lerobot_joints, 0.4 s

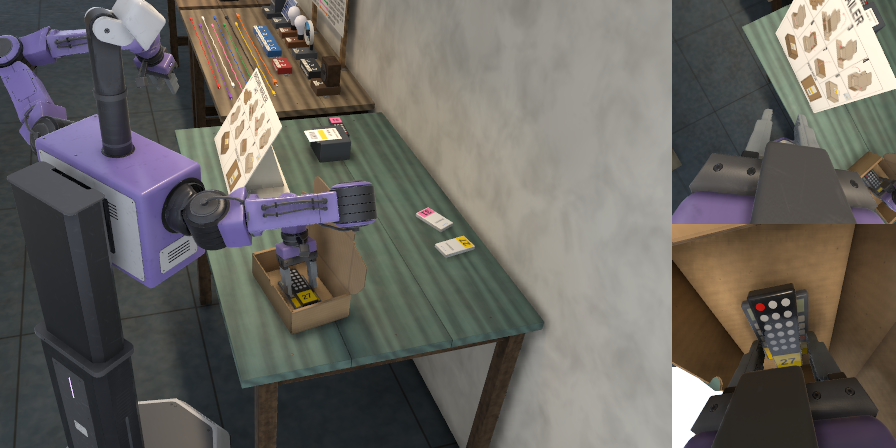R joints 109 53 40 125 -73 -87 31, 349 -276 36, -14 -27 -95, 90 -44 0, 61. L joints 148 69 63 128 -50 -111 104, 449 280 383, 48 14 -87, 26 -97 -2, 34. Torso joints 770. Base. Camera -751 -1070 1229, 68 43 -59, 58 -81 7
{"right_j1.pos": 109.3, "right_j2.pos": 52.9, "right_j3.pos": 40.4, "right_j4.pos": 124.8, "right_j5.pos": -72.8, "right_j6.pos": -87.3, "right_j7.pos": 30.9, "right_grip.pos": 65, "left_j1.pos": 148.2, "left_j2.pos": 69.4, "left_j3.pos": 62.8, "left_j4.pos": 127.7, "left_j5.pos": -50.4, "left_j6.pos": -111.1, "left_j7.pos": 104.5, "left_grip.pos": 36, "t1.pos": 770.2, "forward.pos": 0.0, "left.pos": 0.0, "turn_left.pos": 0.0}

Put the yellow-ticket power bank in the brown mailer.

{"right_j1.pos": 127.3, "right_j2.pos": 59.6, "right_j3.pos": 40.7, "right_j4.pos": 134.6, "right_j5.pos": -56.0, "right_j6.pos": -100.4, "right_j7.pos": 37.2, "right_grip.pos": 90, "left_j1.pos": 148.1, "left_j2.pos": 69.5, "left_j3.pos": 62.7, "left_j4.pos": 127.8, "left_j5.pos": -50.7, "left_j6.pos": -111.0, "left_j7.pos": 104.5, "left_grip.pos": 36, "t1.pos": 771.6, "forward.pos": 0.0, "left.pos": 0.0, "turn_left.pos": 0.0}
